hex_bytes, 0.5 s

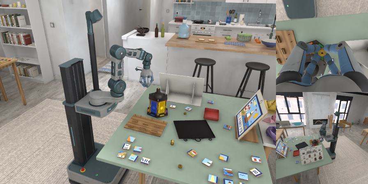R 73 786 1684, 1 100 1, 94 -1 35, 21, tips 0 -19 156, 20 0 156, 0 20 156, -20 0 157. Base. Camera 1801, 0 45 89, 100 0 0

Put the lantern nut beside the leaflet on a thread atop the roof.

4CD87584B8018057C2F63800800800800800800800800800800800800800800800
